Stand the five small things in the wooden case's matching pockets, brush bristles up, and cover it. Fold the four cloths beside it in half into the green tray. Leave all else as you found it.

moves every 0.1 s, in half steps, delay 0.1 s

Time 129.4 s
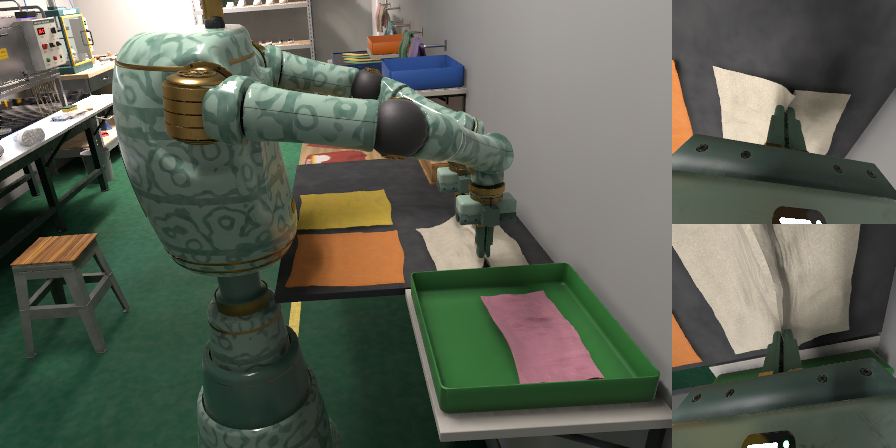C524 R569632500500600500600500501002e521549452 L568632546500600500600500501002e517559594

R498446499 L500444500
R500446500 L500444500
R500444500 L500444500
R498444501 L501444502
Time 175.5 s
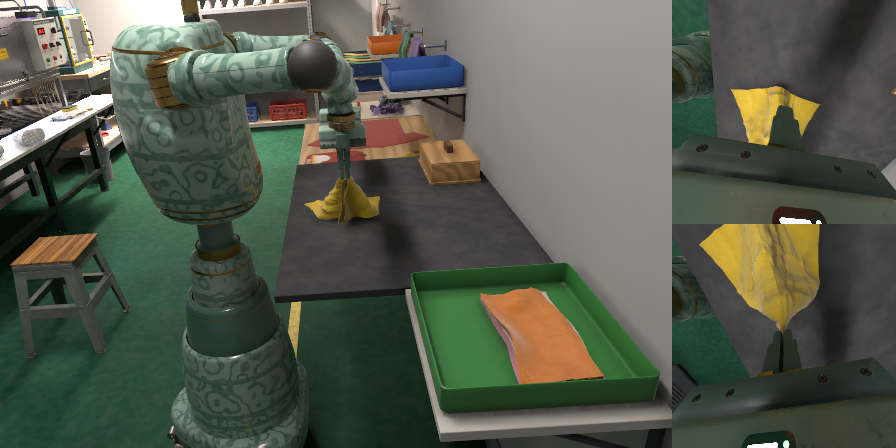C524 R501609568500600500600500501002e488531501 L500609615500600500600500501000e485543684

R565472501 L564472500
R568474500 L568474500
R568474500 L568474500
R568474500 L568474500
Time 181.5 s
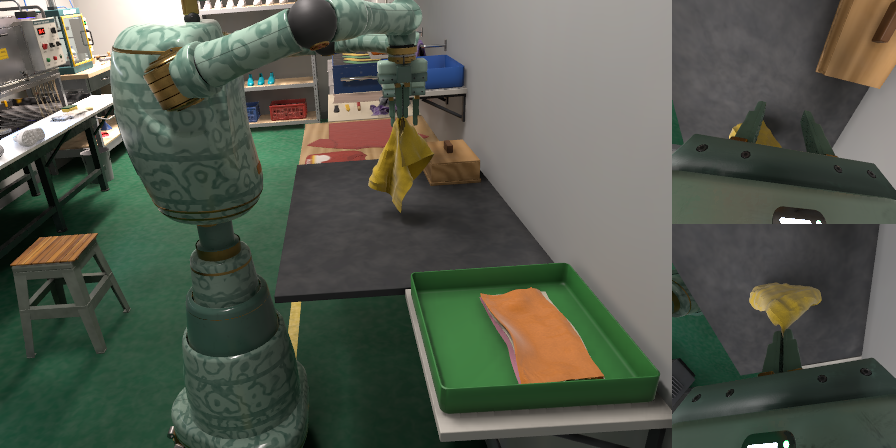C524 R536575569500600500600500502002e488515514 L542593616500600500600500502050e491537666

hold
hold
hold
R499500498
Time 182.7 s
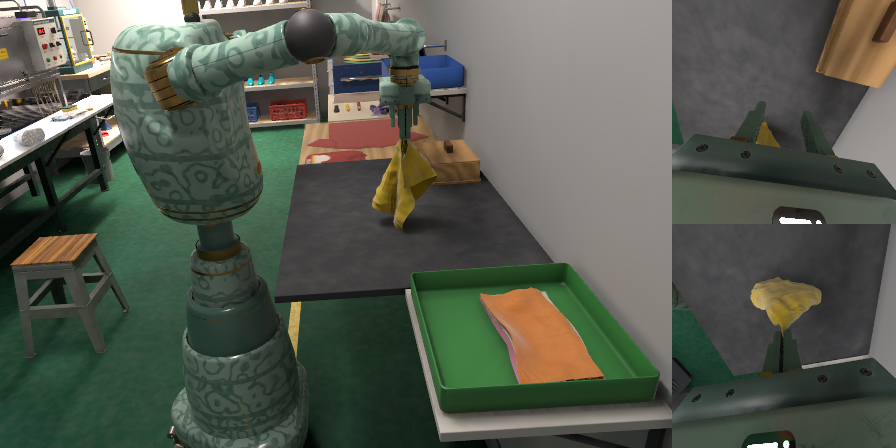C524 R536587555500600500600500501002e487521503 L542593616500600500600500502050e491537666

R498544455
R500542454
R498542455
R498544455
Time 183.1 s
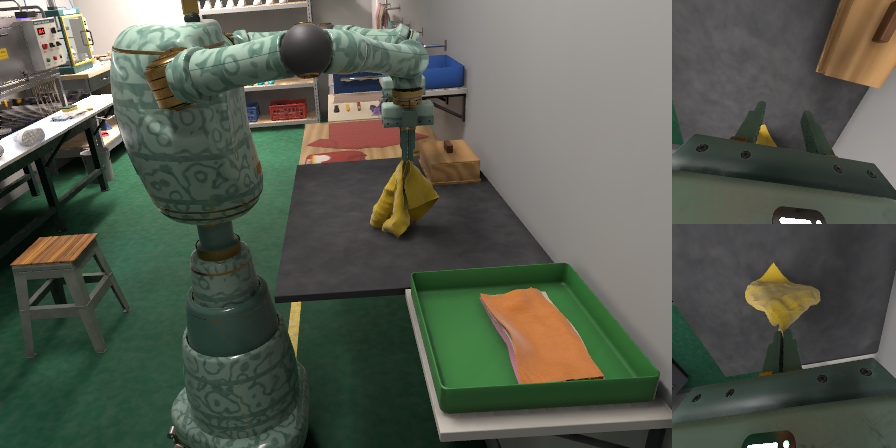C524 R536597545500600500600500501002e485527496 L542593616500600500600500502050e491537666

R498544455
R498542455
R500542454
R501542456
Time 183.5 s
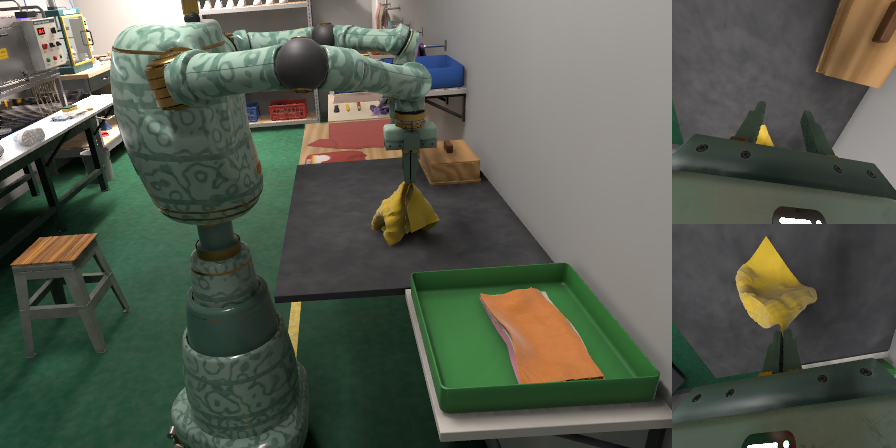C524 R536607535500600500600500501002e483532491 L542593616500600500600500502050e491537666

R499544457
R498544455
R498542455
R498542455
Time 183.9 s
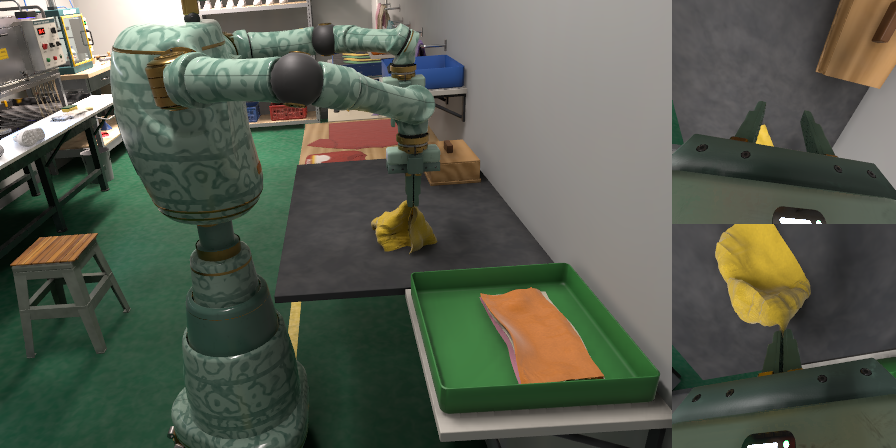C524 R536617525500600500600500502002e481537486 L542593616500600500600500502050e491537666

R501542456
R499544457
R498544455
R498542455
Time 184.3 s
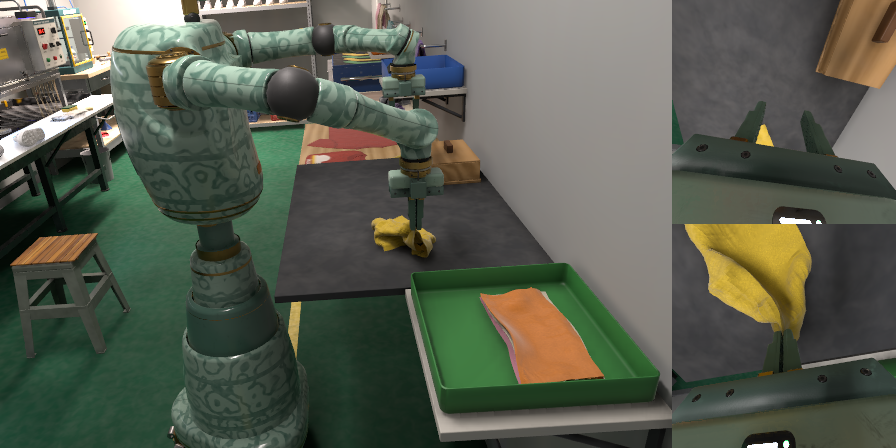C524 R537627515500600500600500501002e479543484 L542593616500600500600500502050e491537666

R499538457
R499534459
R500528461
R499520465
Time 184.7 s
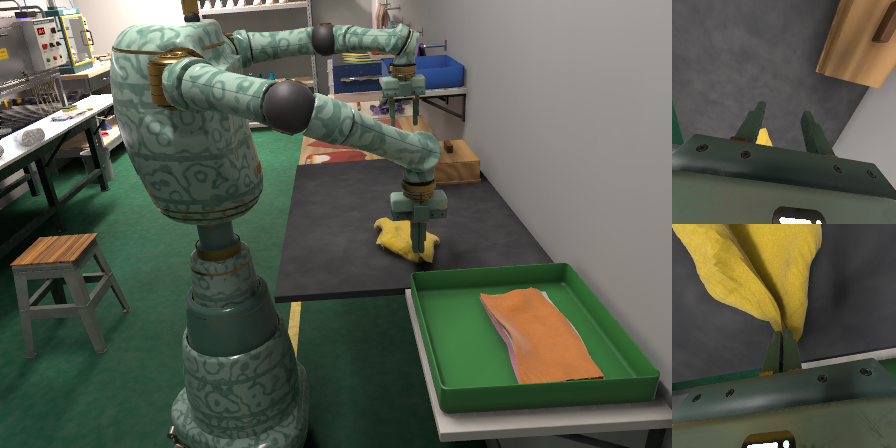C524 R537635506500600500600500501002e477547482 L542593616500600500600500502050e491537666

R500512475
R500508484
hold
hold
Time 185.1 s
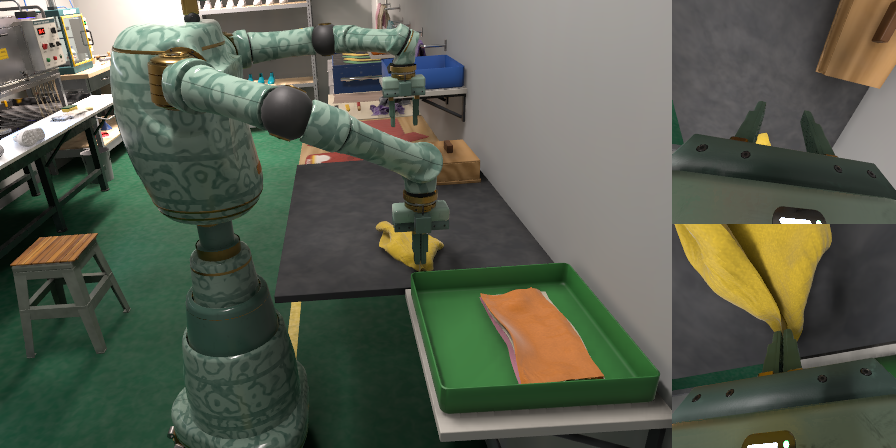C524 R537638502500600500600500501002e476549481 L542593616500600500600500502050e491537666

hold
hold
R499498502 B500499500
R500498506 B500498500
R500500506 B500496500
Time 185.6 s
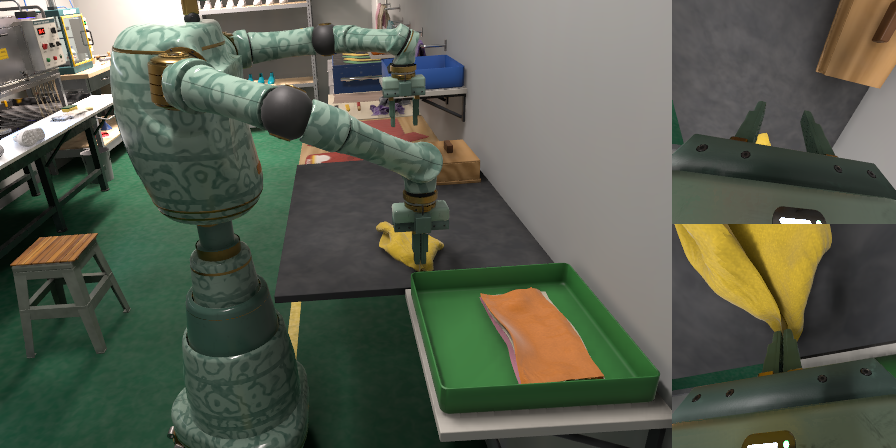C524 R537637502500600500600500501002e476549481 L542593616500600500600500502050e491537666

R498500509 B501495500
R497500511 B501494500
R498498515 B501493500
R496498518 B501492500
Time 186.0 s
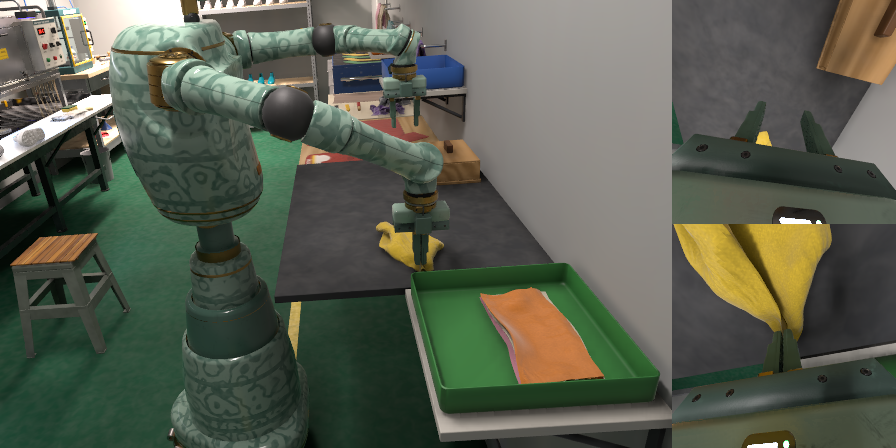C524 R537638502500600500600500501002e477549479 L542593613500600500600500502050e491537663

R496498518 B501492500
R497500519 B501491500
R497500521 B501489500
R496500524 B501488500
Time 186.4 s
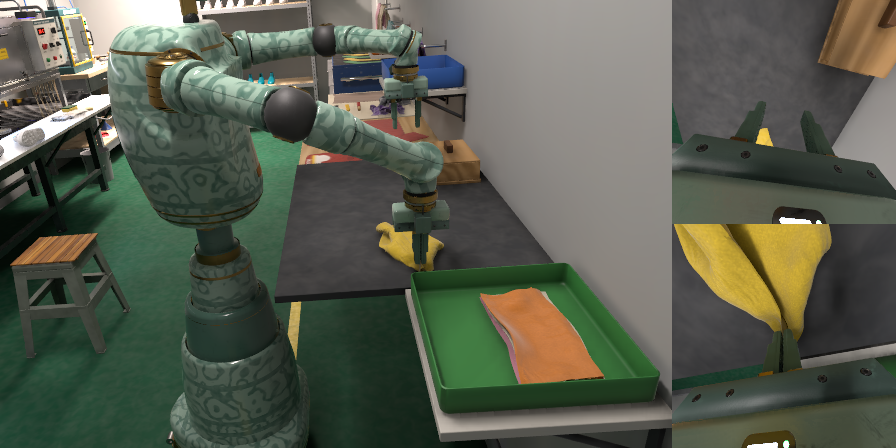C524 R537638502500600500600500501002e479549476 L543593609500600500600500502050e492537659

R496498524 B501487500
R497498526 B501487500
R497498528 B501486500
R496500530 B502486500
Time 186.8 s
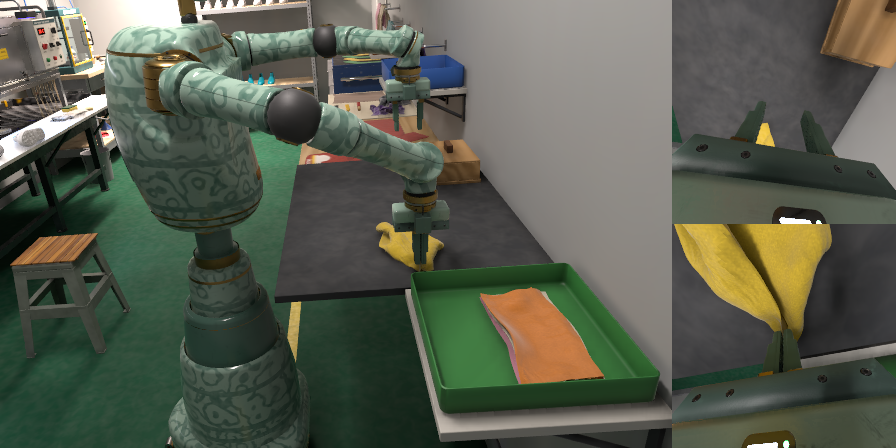C524 R537637502500600500600500501002e480548472 L543593603500600500600500502050e492537653

R496500530 B502485500
R496500530 B502484500
R496498532 B502484500
R496498532 B501484500
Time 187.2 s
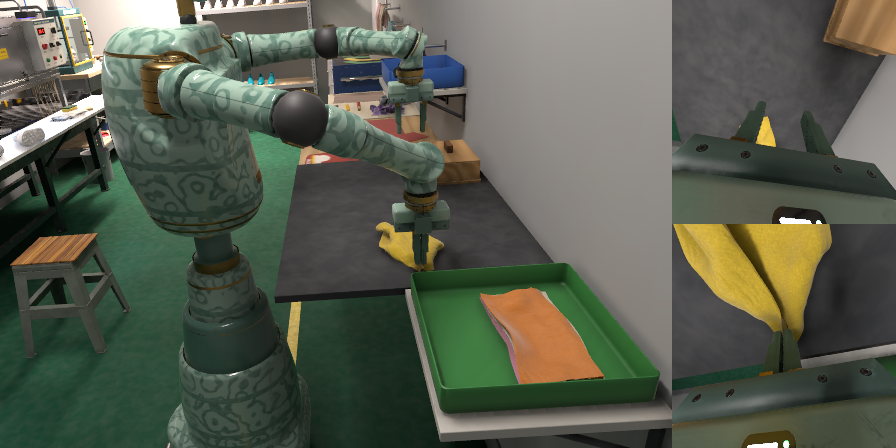C524 R537638502500600500600500501002e483549467 L544593596500600500600500502050e493537646

R495498535 B501484500
R495498535 B502483500
R496500532 B502483500
R496500532 B502484500
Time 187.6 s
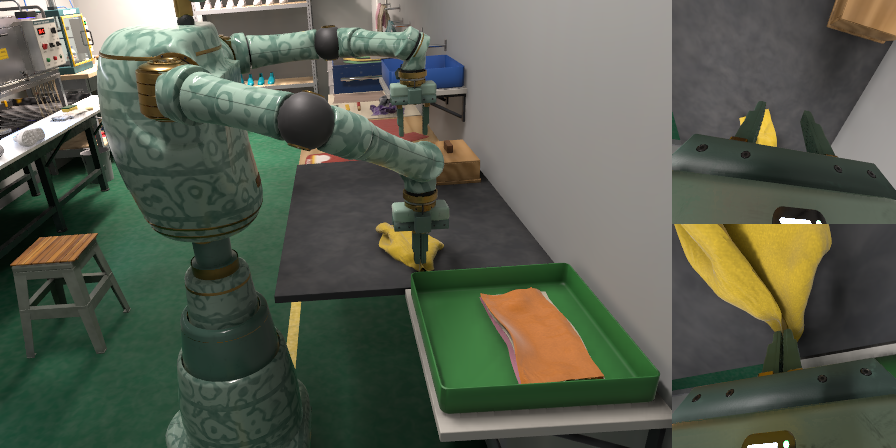C524 R537638502500600500600500501002e486549463 L545593589500600500600500502050e494537639

R494498533 B502484500
R494498533 B502484500
R496500532 B501484500
R496500532 B501484500
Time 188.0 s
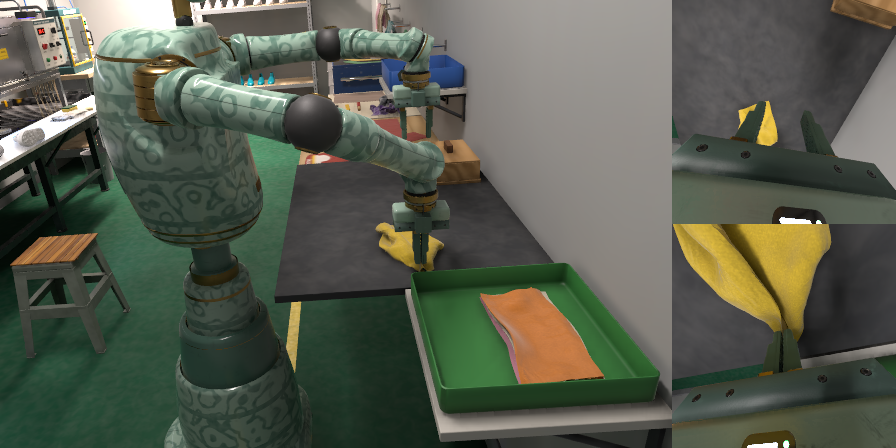C524 R537638502500600500600500501002e489549460 L546593582500600500600500502050e495537632

R496498530 B502485500
R495498528 B502486500
R497500528 B501486500
R497500528 B501486500
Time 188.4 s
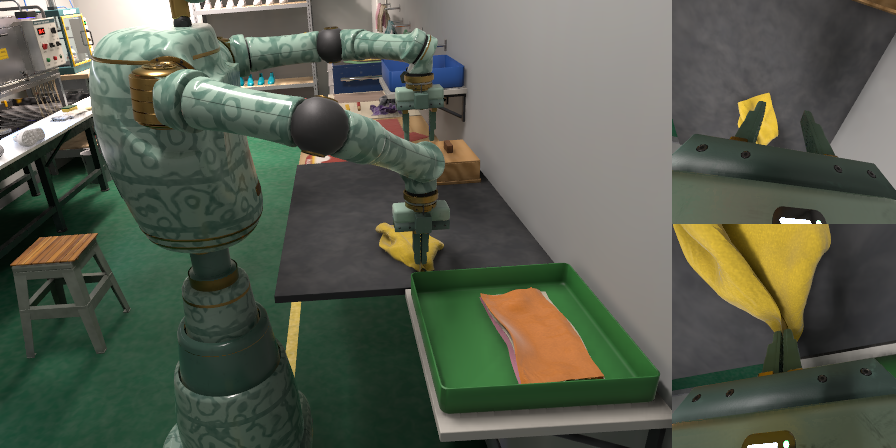C524 R537638502500600500600500501002e491550457 L547593575500600500600500502050e495537625

R494498524 B502487500
R495498522 B502488499
R498500523 B501489499
R497500521 B501490500
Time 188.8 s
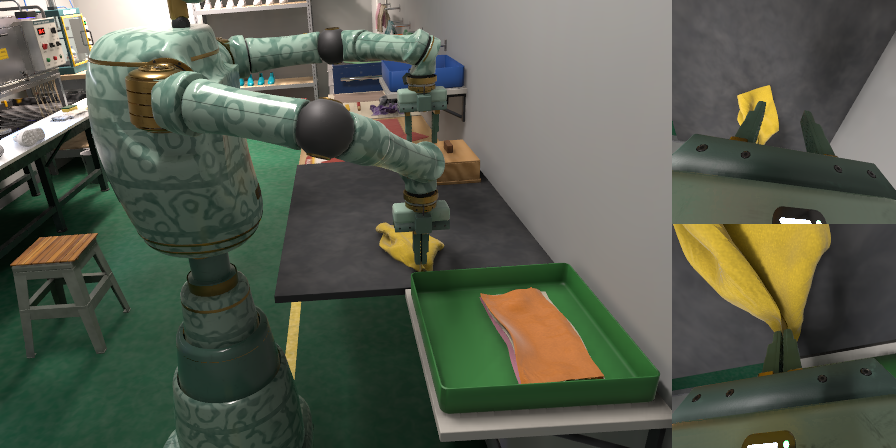C524 R537638502500600500600500501002e493550454 L548593569500600500600500502050e496537619

R496498518 B501491501
R496498516 B501492500
R497500513 B500493500
R499500511 B500494500
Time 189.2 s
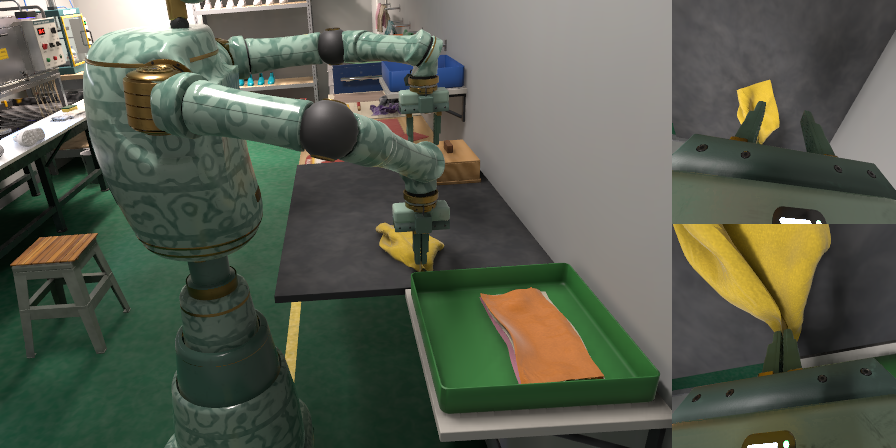C524 R537638502500600500600500501002e494550453 L548593566500600500600500502050e497537616

R498498509 B501496500
R498498509 B501497500
R500500506 B500497500
R499500502
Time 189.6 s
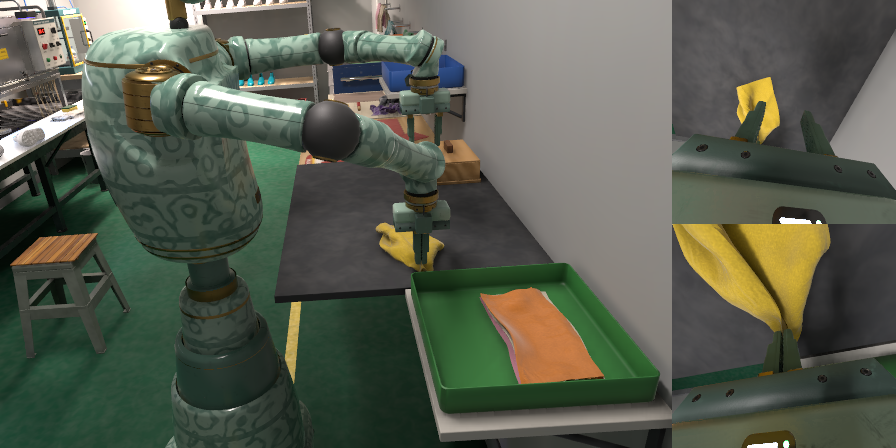C524 R537638502500600500600500501002e495550452 L548593564500600500600500502050e497537614

hold
hold
hold
hold
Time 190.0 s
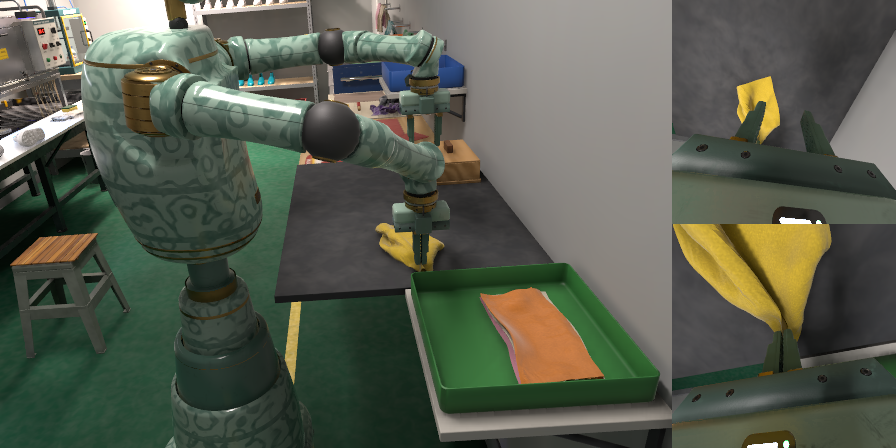C524 R537638502500600500600500501002e495550452 L548593564500600500600500502050e497537614

hold
L496508499
L491520498
L486536495
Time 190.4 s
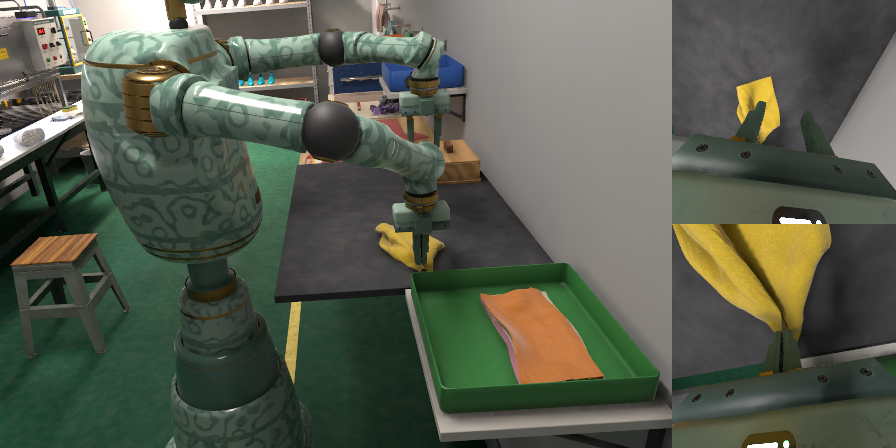C524 R537638502500600500600500501002e495550452 L547595564500600500600500502050e497539615

L483548492
L479554491
L477558492
L479560491
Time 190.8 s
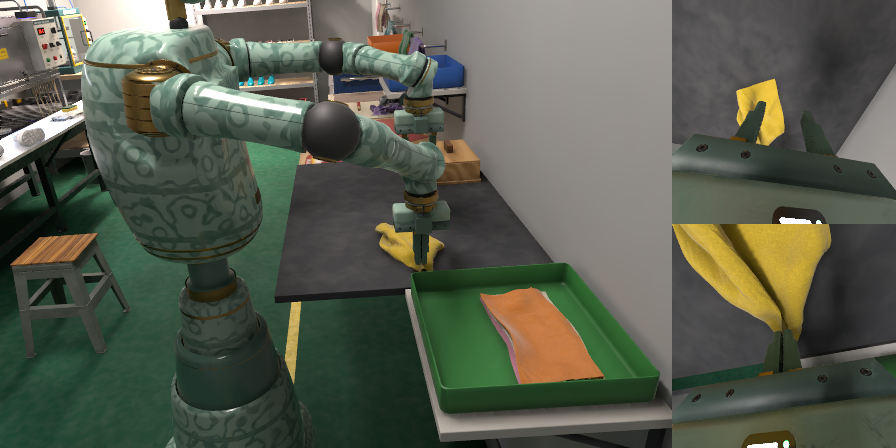C524 R537638502500600500600500501002e495550452 L543607562500600500600500502050e496545616

L479560491
L479558491
L480558493
L480558493
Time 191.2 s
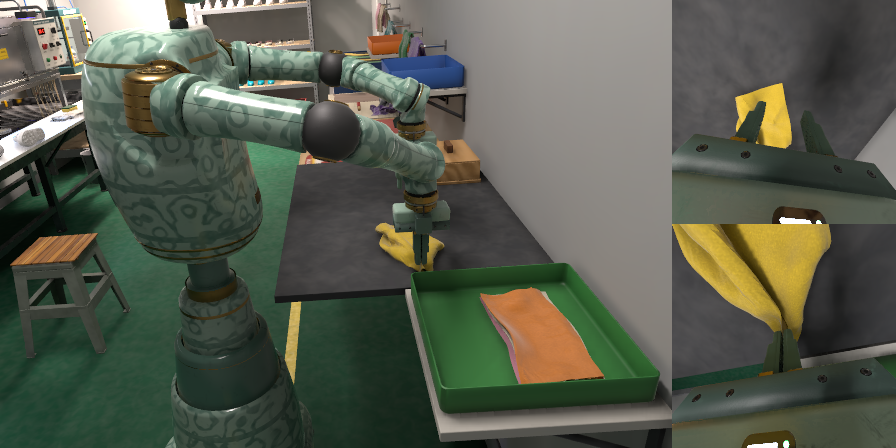C524 R537638502500600500600500501002e495550452 L539620560500600500600500502050e495553615

L481552493
L486538493
L491524496
L493510498
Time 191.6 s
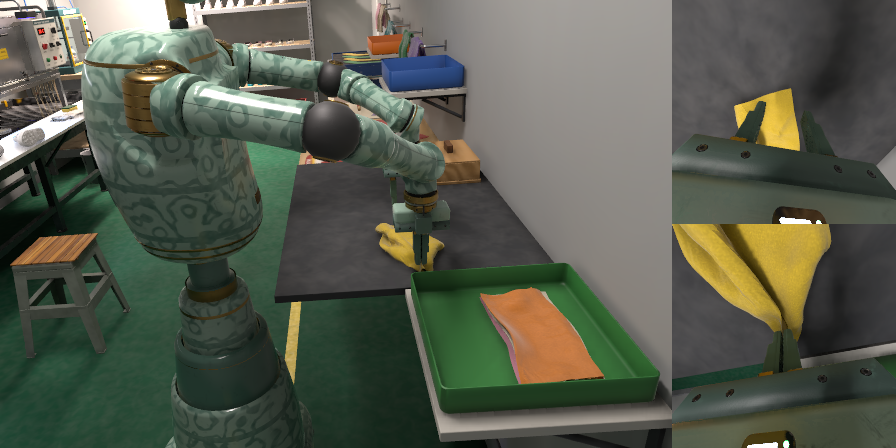C524 R537638502500600500600500501002e495550452 L536630559500600501600500502050e494558615

hold
hold
hold
L499508496500500500497
L498520492500500500492
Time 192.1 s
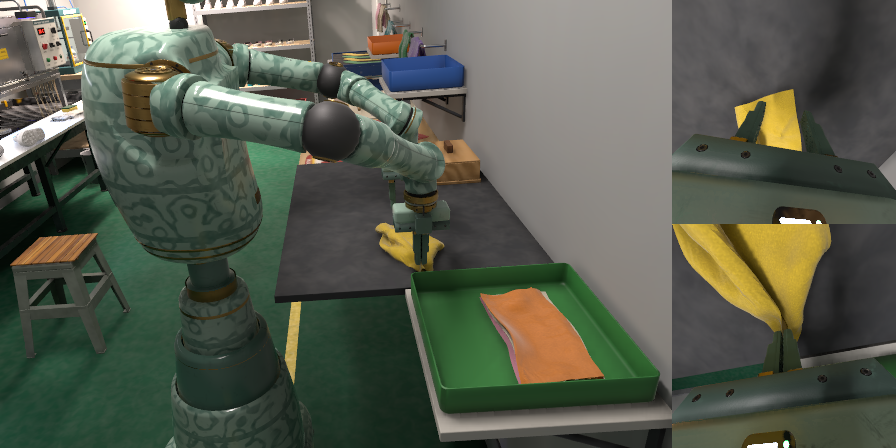C524 R537638502500600500600500501002e495550452 L536630559500600500600500502050e494559614

L494532487
L492542484
L493540483
L495532489
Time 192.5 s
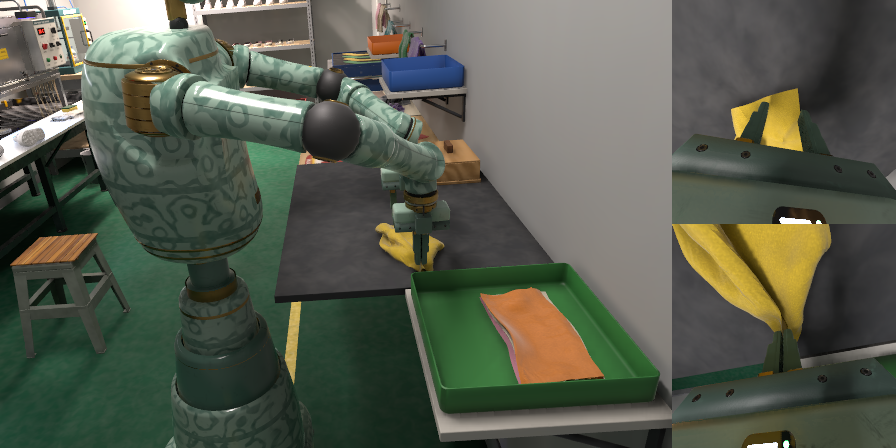C524 R537638502500600500600500501002e495550452 L534638556499600501600501502042e493564610

L497524495498500499500
L499518498498500499497
L501512502
L500508500
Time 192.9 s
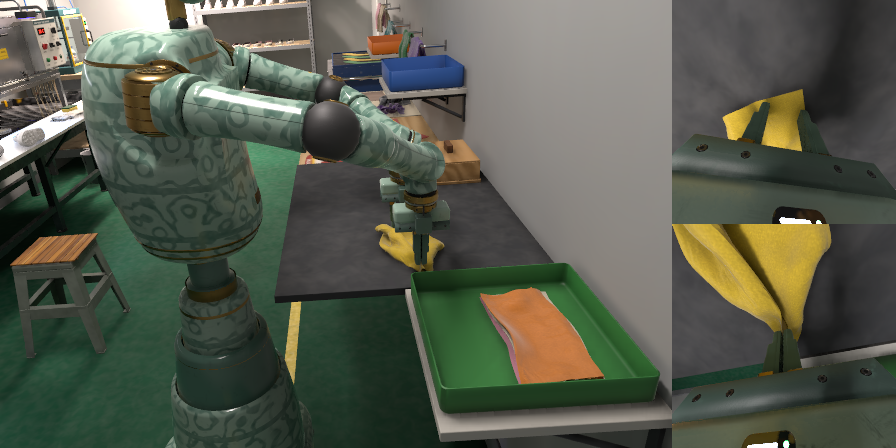C524 R537637502500600500600500501002e495550452 L534643554500600500600500502039e493567609

hold
hold
hold
L500508500502500499490
L500508500502500499490
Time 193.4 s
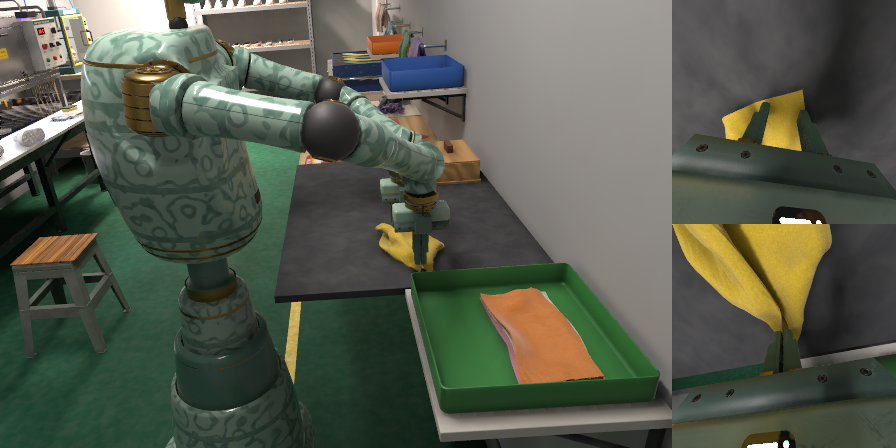C524 R537638502500600500600500501002e495550452 L534643554500600499600501502039e493567609

L501508502501500498490
L502508501499500498490
L502508501499500498490
L502508501501500498490
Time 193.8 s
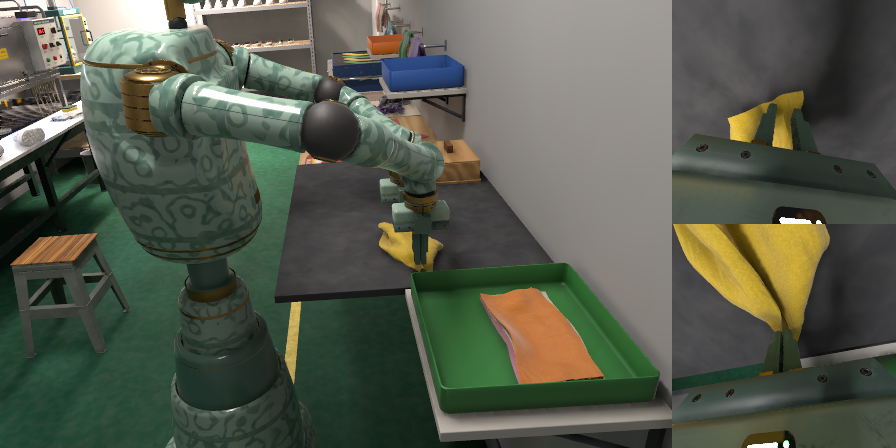C524 R537637502500600500600500501002e495550452 L534643554499600499600501501018e493567609

L502508501501500498491
L503508503502498499494
L501508504500498500495
hold
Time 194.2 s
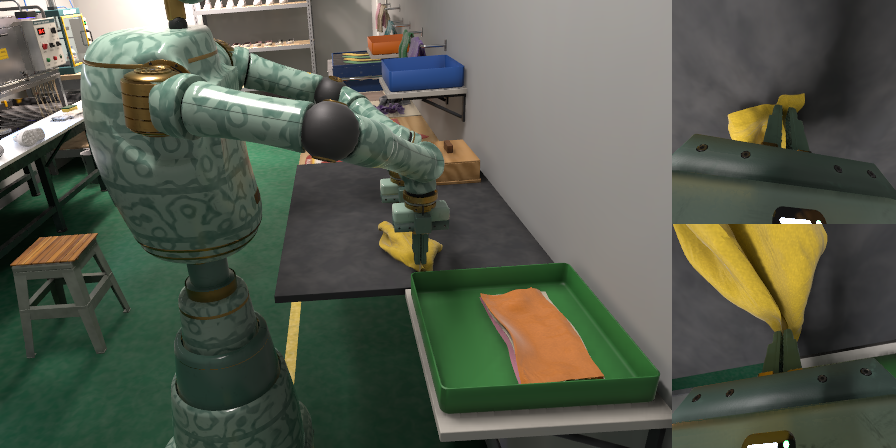C524 R537637502500600500600500501002e495550452 L534643554500600500600500502005e493567609

hold
hold
R500498500 L499504502
R501496502 L497498503502500499490
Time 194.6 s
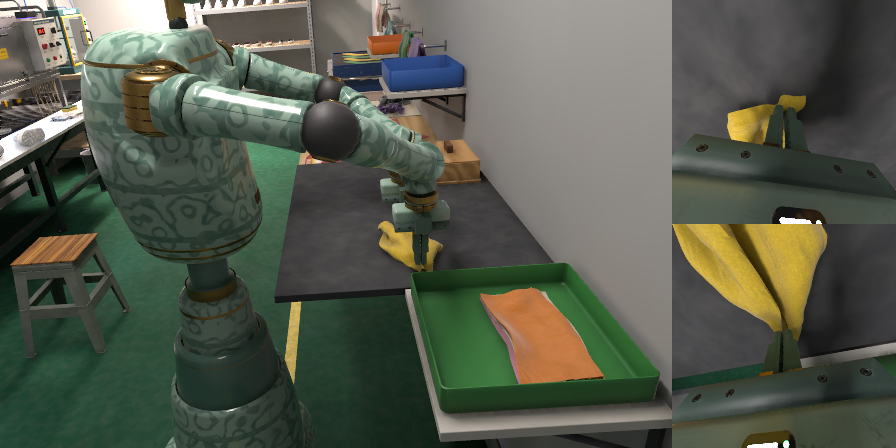C524 R537637502500600500600500501002e495550452 L534643554500600499600500502004e493567609

R501492504 L497490503
R499488504 L497478503
R495482505 L499464502
R493476506 L497456503
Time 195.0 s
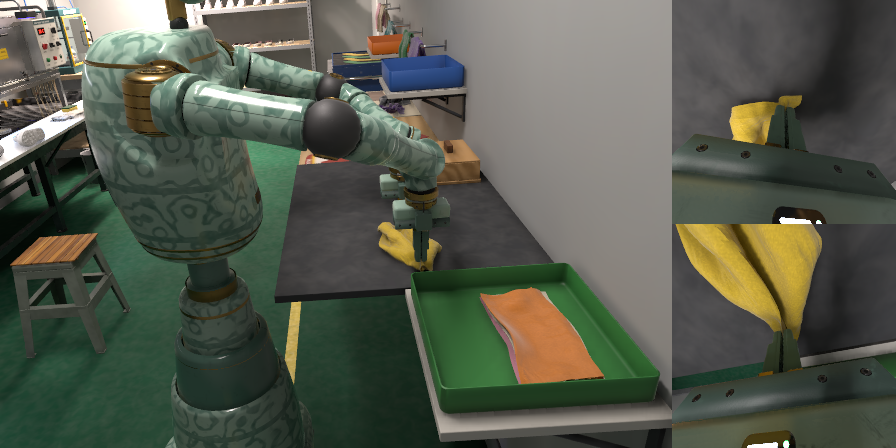C524 R537635503500600500600500501002e495549452 L534638555501600500600499502002e493564611

R491468506 L495450503
R486458508 L493446506e508462516
R482448509 L491442506
R477442508 L490440509
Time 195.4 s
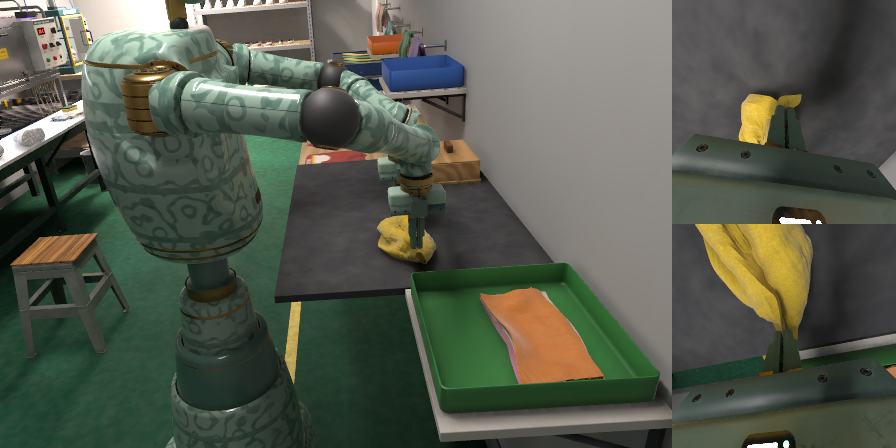C524 R534626504500600500600500501002e495543450 L533626556501600500600499502002e495556615

R475438509 L490438509
R473438509 L490438509
R473438509 L488438509
R474440511 L488440509501500502500
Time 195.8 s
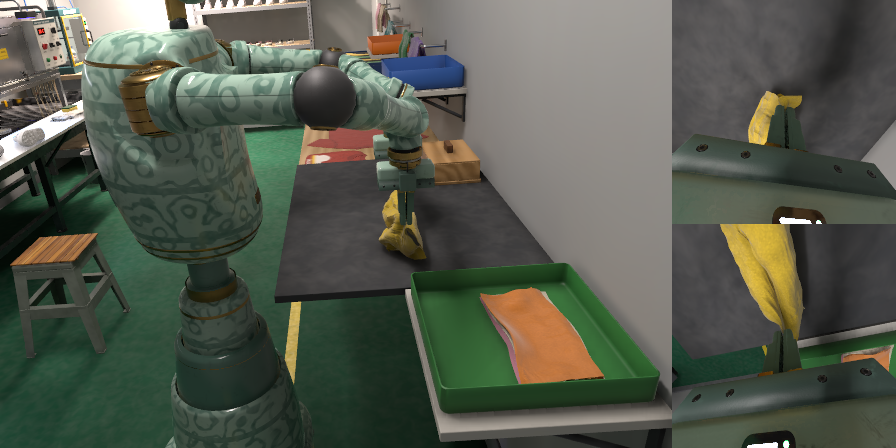C524 R528612506500600500600500501002e493535447 L531612558501600500600499502002e495548619

R470446512 L485444512
R463450516 L483450513
R456458520 L479458514
R450464522 L473464515
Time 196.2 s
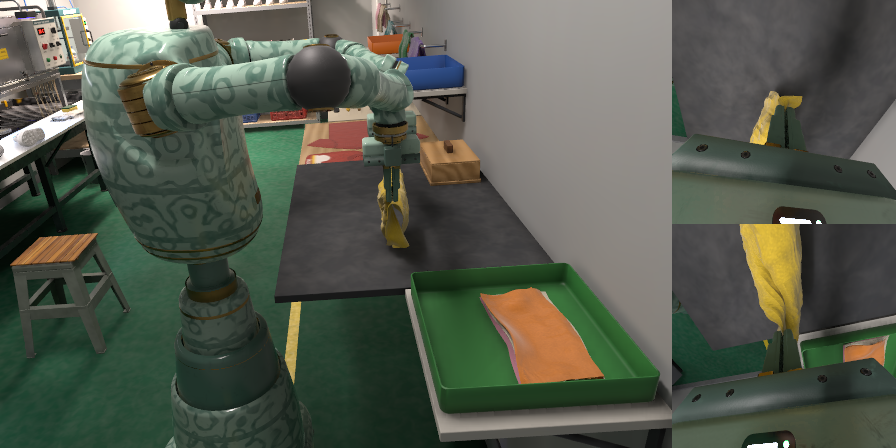C524 R520601510500600500600500501002e492528446 L527601560500600500600500502002e494540624

R447468525 L472468518
R445470525 L472470518
R445470525 L472470518
R445470525 L472470518
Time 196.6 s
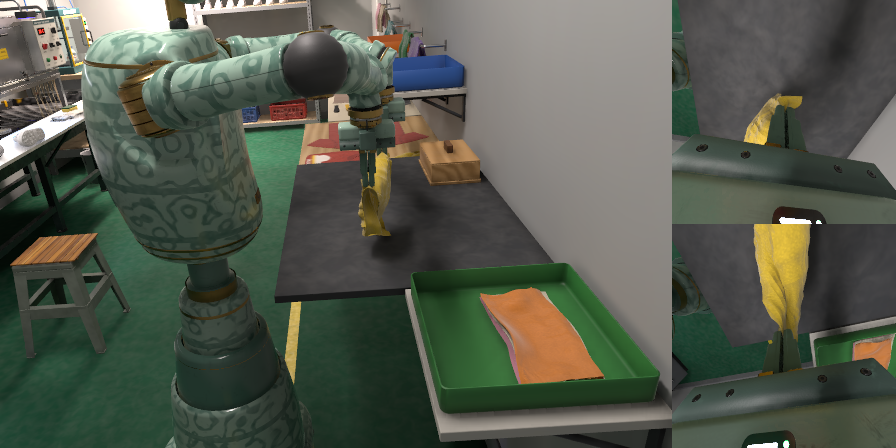C524 R508594515500600500600500501002e492524446 L521594564500600500600500502002e492535630

R444470523 L472470518
R447470525 L472472518
R447470525 L472470518
R447470525 L471470516
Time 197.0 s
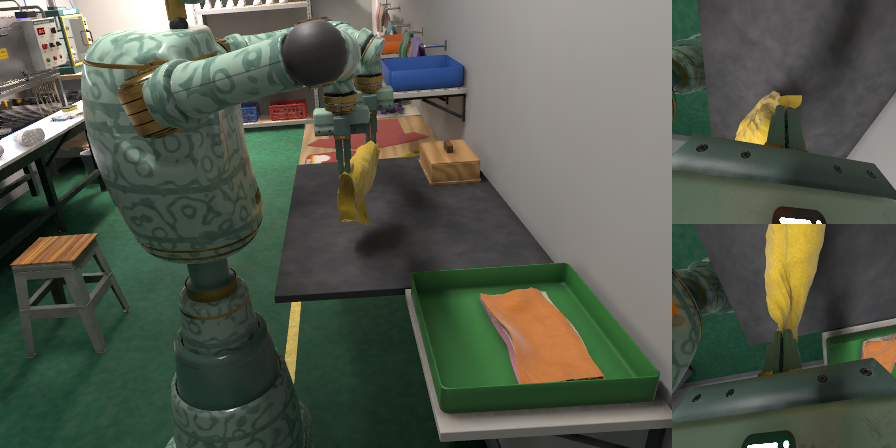C524 R496588520500600500600500501002e492520449 L514588568500600500600500502002e489530635

R450474522 L473474515
R457478518 L478478512
R470484512 L486484510
R482490509 L491488506
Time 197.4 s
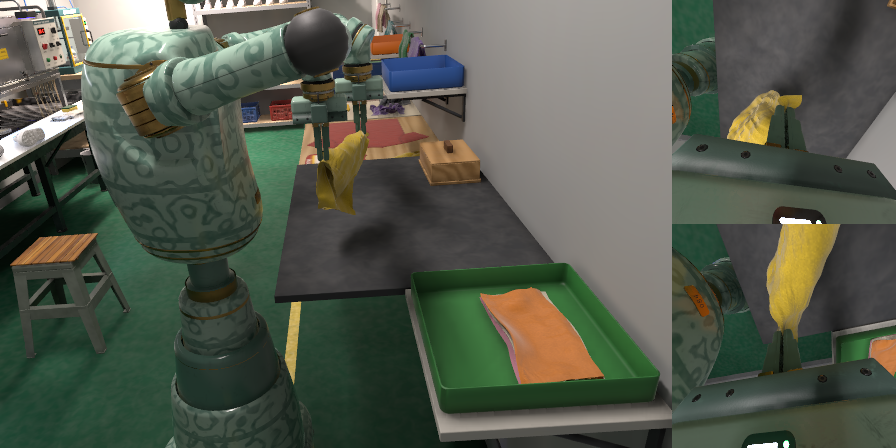C524 R487583524500600500600500501002e493517453 L510583571500600500600500502002e486527638

R493494504 L494494502
R498498501
hold
hold
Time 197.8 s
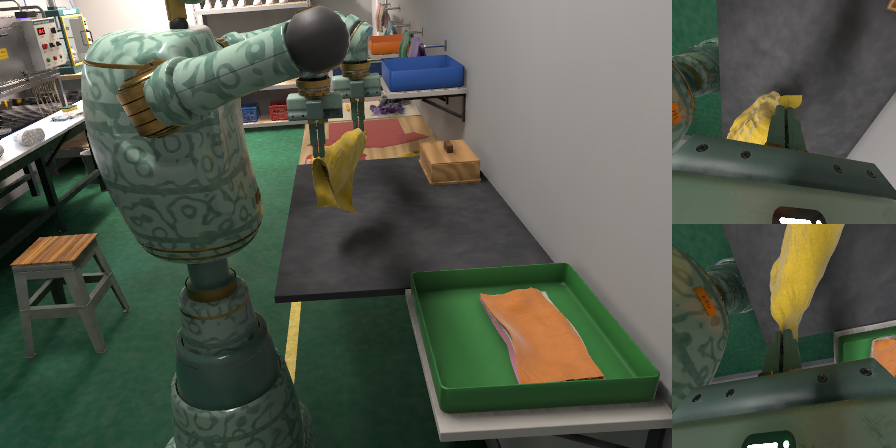C524 R486582525500600500600500501002e493517453 L509582571500600500600500502002e486526639

hold
hold
hold
hold
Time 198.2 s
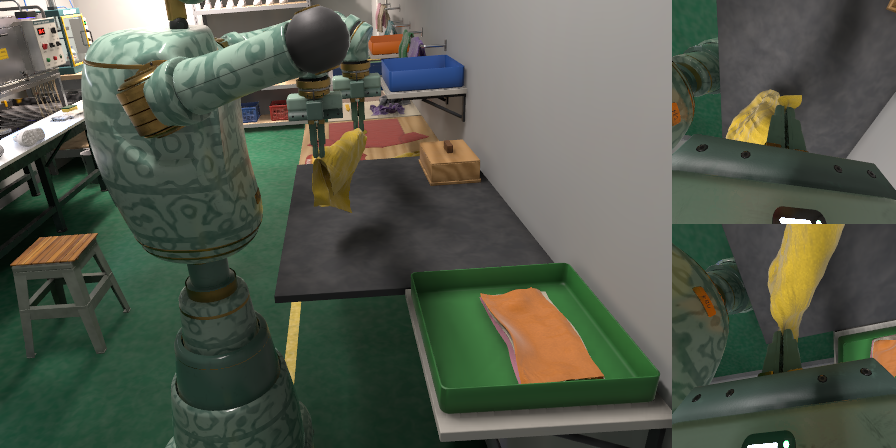C524 R486582525500600500600500501002e493517453 L509582571500600500600500502002e486526639

hold
hold
hold
hold
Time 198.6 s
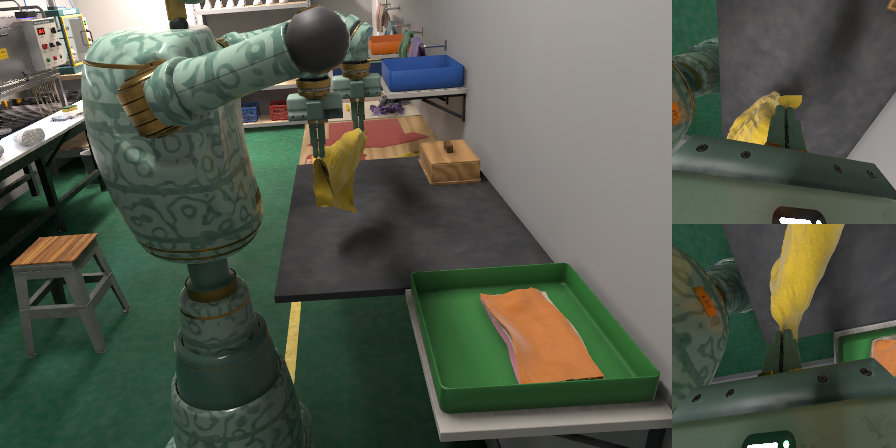C524 R486582525500600500600500501002e493517453 L509582571500600500600500502002e486526639

hold
hold
hold
hold
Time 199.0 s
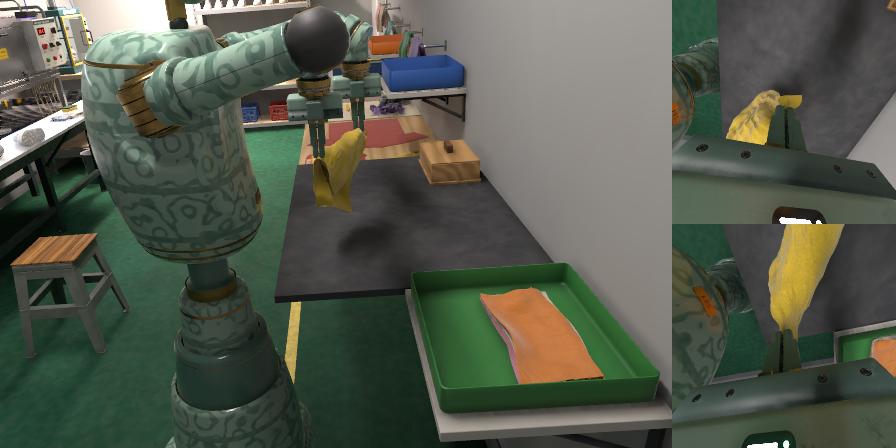C524 R486582525500600500600500501002e493517453 L509582571500600500600500502002e486526639

hold
hold
hold
R498500507 L498500509
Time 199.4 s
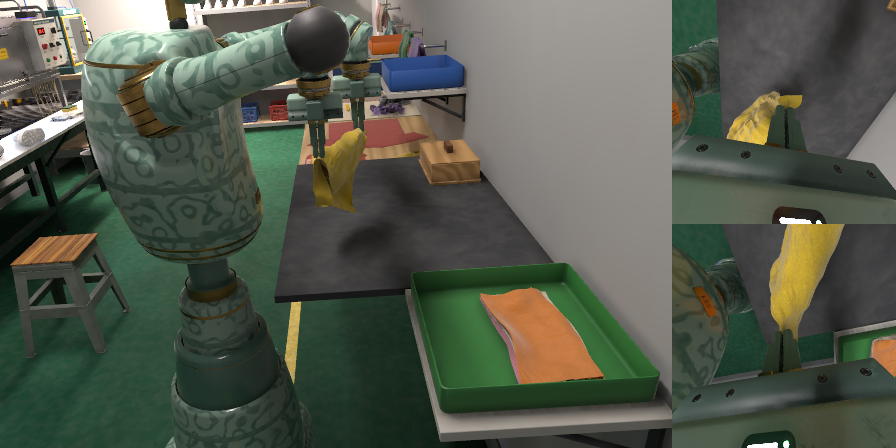C524 R486582525500600500600500501002e493517453 L509582571500600500600500502002e486526639

R496502518 L498502517
R496504532 L496504532
R495506543 L495506543
R496508549 L496510549
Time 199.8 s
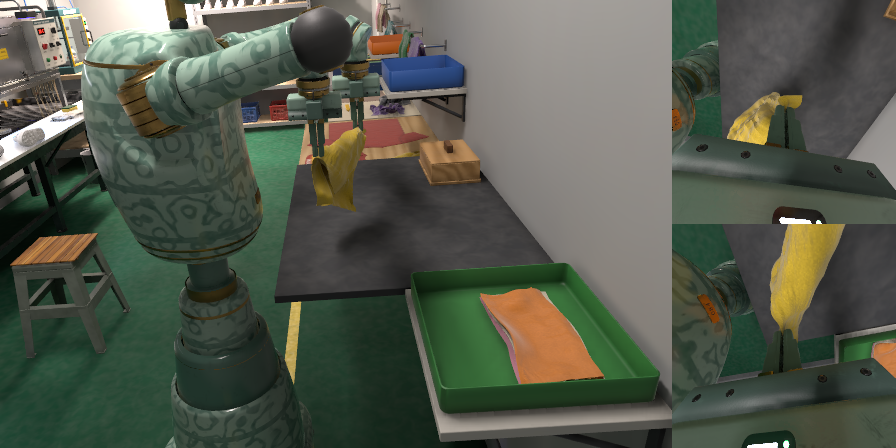C524 R485583531500600500600500501002e495518460 L508583577500600499600500502002e483527644

R498512546 L498512546
R502518532 L504518532
R510526516 L510526516
R520534499 L518534499
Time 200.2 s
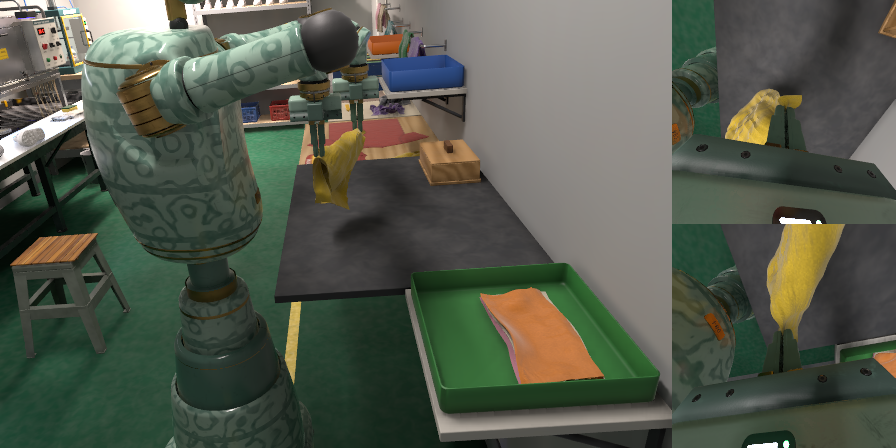C524 R486588539500600500600500501002e497520468 L509588585500600500600500502002e479531650

R526538487 L526536487
R530538482 L530538482
R530536482 L532536481
R531536484 L533536483
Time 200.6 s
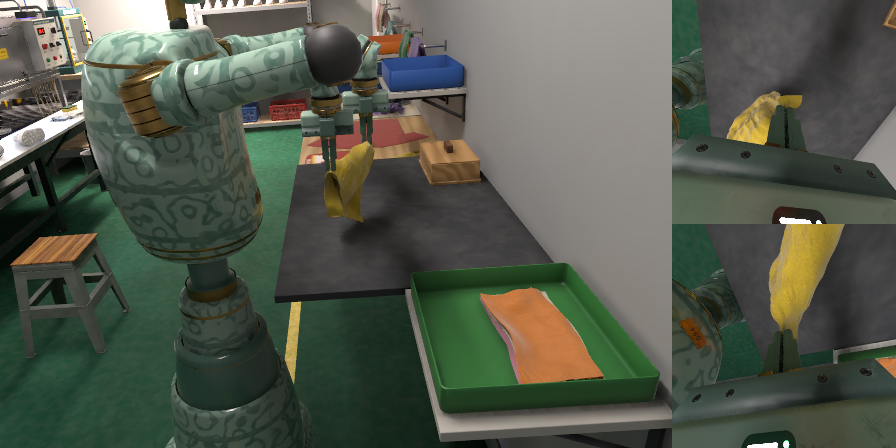C524 R493596536499600500600501501002e498525465 L516596582500600500600500502002e483536645

R533536483 L533536483
R533536483 L533536483
R532536481 L532536481
R530536482 L530534482
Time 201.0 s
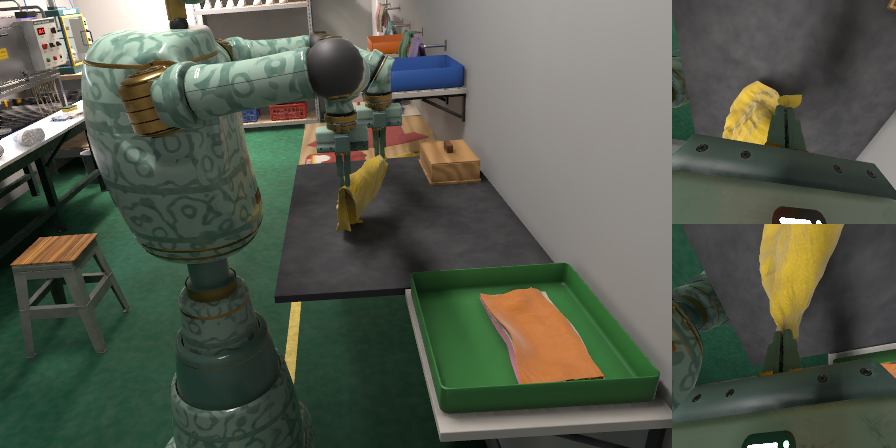C524 R500605532499600500600501501002e498530462 L524605578500600500600500502002e487542639

R531536484 L530534482
R531536484 L532536481
R533536483 L533536483
R533534483 L533536483
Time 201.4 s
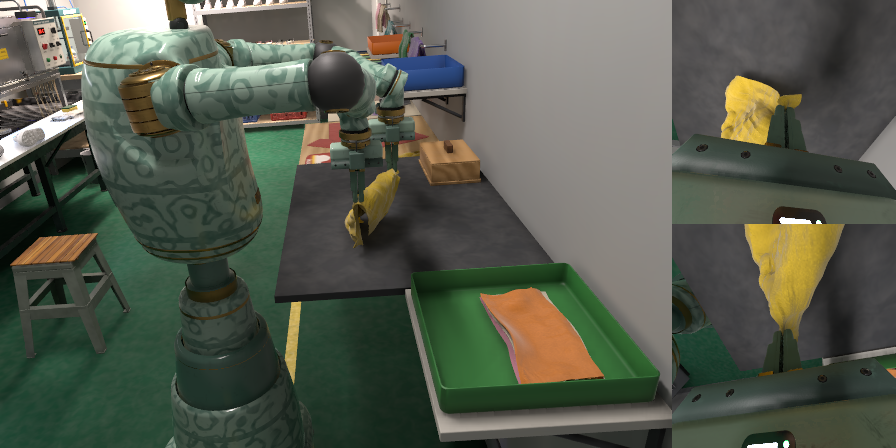C524 R508613528499600500600501501002e498535460 L531613574499600500600501502002e491548632

R530536482 L532534481
R533536483 L530534482
R533536483 L531536484
R531536484 L533536483
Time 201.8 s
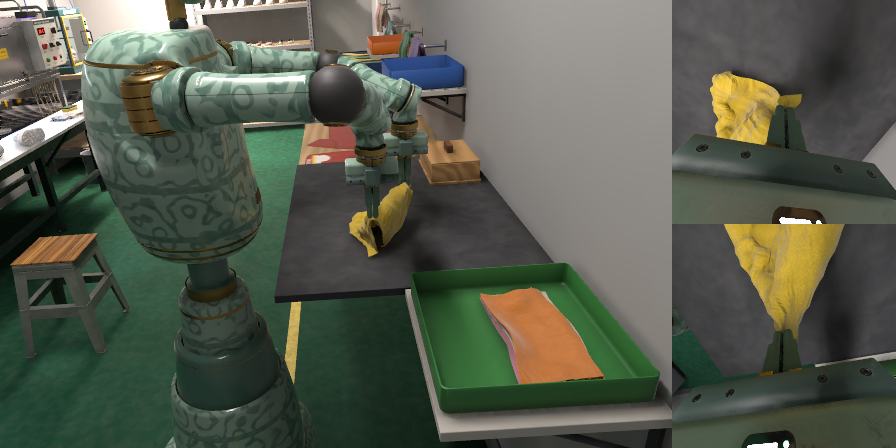C524 R515621524499600500600501501002e498540459 L538621570499600500600501502002e493553624

R531536484 L532536481
R533534483 L532534481
R533534483 L532534481
R533534483 L535534483
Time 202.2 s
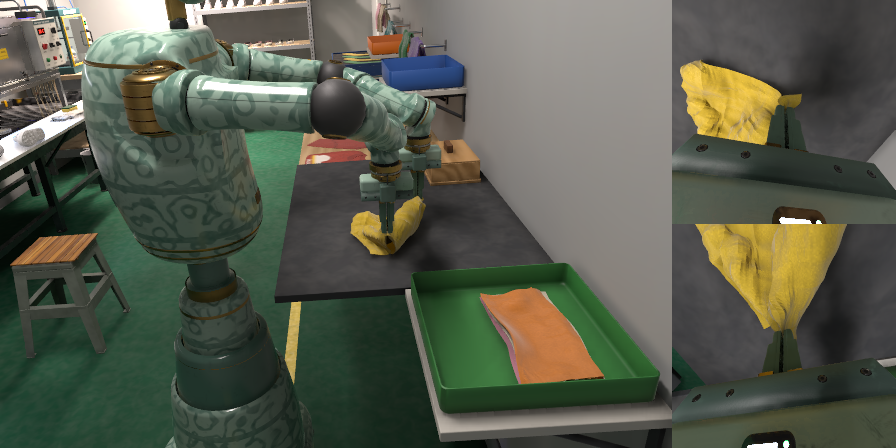C524 R523629520499600500600501501002e498545459 L546629566499600500600501502002e495559614

R533534483 L535532483
R532532481 L534530481
R530526482 L532526481
R524518488 L525516485
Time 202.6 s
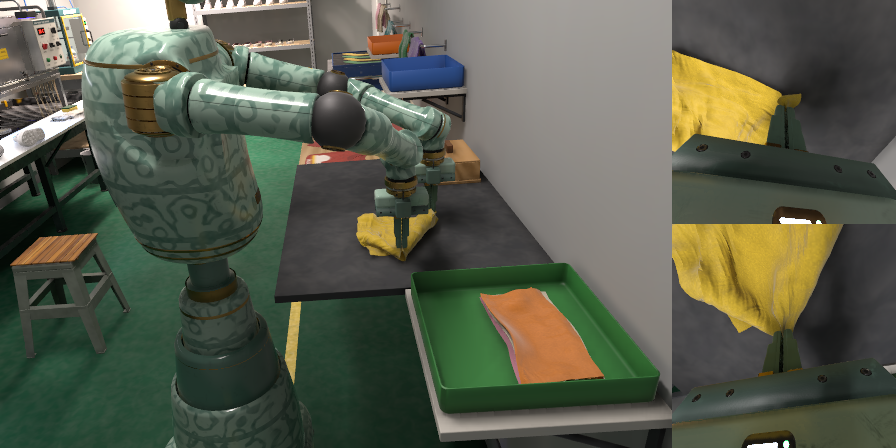C524 R530637516499600500600501501002e497550461 L553637563499600500600501502002e495563600

R514510492 L516510492
R508504498
R502500499
hold
